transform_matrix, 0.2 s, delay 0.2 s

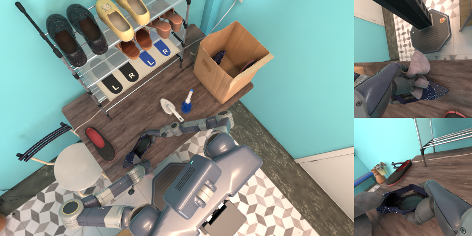R 410 -21 37, -13 81 -57, 99 16 1, 49, tips 19 15 125, 20 80 125, 4 78 126, -12 77 122, -28 71 110. L 319 101 117, 64 6 -77, 62 55 56, 0, tips 19 -64 116, 21 -84 126, 5 -40 121, -13 -59 121, -27 -62 109. Base. Camera 120 69 1467, 18 -24 -95, -69 -72 5
right matrix: -0.095 0.987 -0.126 0.410 0.563 0.158 0.811 -0.021 0.821 0.006 -0.571 0.037; gripper: 0.049; thumb: 0.019 0.015 0.125; index: 0.020 0.080 0.125; middle: 0.004 0.078 0.126; ring: -0.012 0.077 0.122; little: -0.028 0.071 0.110
left matrix: -0.457 0.618 0.640 0.319 0.831 0.553 0.059 0.101 -0.318 0.559 -0.766 0.117; gripper: 0.000; thumb: 0.019 -0.064 0.116; index: 0.021 -0.084 0.126; middle: 0.005 -0.040 0.121; ring: -0.013 -0.059 0.121; little: -0.027 -0.062 0.109
base: 0.000 0.000 0.000

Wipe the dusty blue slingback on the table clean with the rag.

right matrix: -0.095 0.987 -0.126 0.410 0.562 0.158 0.812 -0.020 0.822 0.006 -0.569 0.037; gripper: 0.034; thumb: 0.020 0.067 0.104; index: 0.020 0.049 0.118; middle: 0.004 0.063 0.121; ring: -0.012 0.072 0.121; little: -0.027 0.070 0.109
left matrix: -0.711 0.572 0.409 0.359 0.643 0.764 0.051 0.140 -0.283 0.299 -0.911 0.104; thumb: 0.018 -0.067 0.114; index: 0.021 -0.078 0.126; middle: 0.005 -0.039 0.122; ring: -0.012 -0.058 0.121
